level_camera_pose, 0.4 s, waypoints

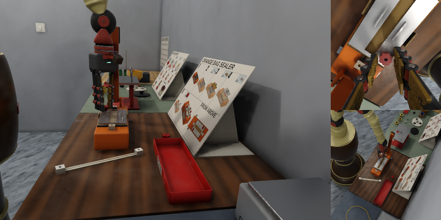R -208 219 798, -1 100 0, -65 -1 -76, 31. Base. Camera 312, 1 28 96, 100 -5 0
R448555449499600500435499424031 B500500500

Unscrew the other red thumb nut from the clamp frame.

R448555449499600500400500502031
